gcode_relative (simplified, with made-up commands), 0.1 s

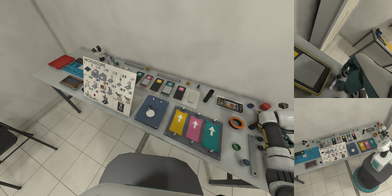R 353 -696 33, 0 0 -100, -37 -93 0, 15, tips 15 26 124, 15 69 126, 6 43 74, -10 40 66, -22 39 59. Base. Camera 93 2 658, 61 7 -79, 10 -99 -1

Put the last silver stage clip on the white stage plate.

G91 G1 X-0.3 Y-0.1 Z-2.6 A0.0 B0.0 C0.0 S15.8
